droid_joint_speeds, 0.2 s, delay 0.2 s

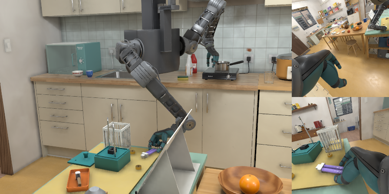R joints 78 21 -135 90 -88 96 75, 340 -297 22, 18 -70 -70, -97 -25 0, 22, tips 16 21 124, 15 72 125, 7 43 74, -10 40 66. L joints -17 146 -116 120 49 84 23, -17 546 332, -2 -17 -98, -99 17 0, 23, tips 15 -20 124, 15 -73 125, 7 -43 74, -10 -40 66. Torso joints 388. Base. Camera 1470 -1204 644, -77 59 -23, 61 79 -3

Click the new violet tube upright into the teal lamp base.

[0.00, 0.00, 0.00, 0.00, 0.00, 0.00, 0.00, 1.00, -0.002, 0.005, 0.001, -0.001, -0.005, 0.000, 0.000, 0.000, -0.014, 0.000, 0.000, -0.013, 0.00, 0.00, 0.00, 0.00, 0.00, 0.00, 0.00, 0.76, 0.000, 0.000, 0.000, 0.000, 0.000, 0.000, 0.000, 0.000, 0.000, 0.000, 0.000, 0.000, 0.000, 0.000, 0.000, 0.00]
